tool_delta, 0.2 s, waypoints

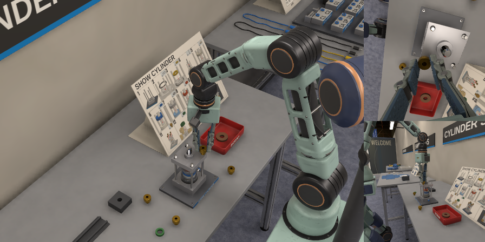R 60 1101 1092, 1 100 0, -99 1 11, 23. Camera 1289, -1 67 74, 100 1 0

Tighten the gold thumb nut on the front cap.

R500500500500500570490
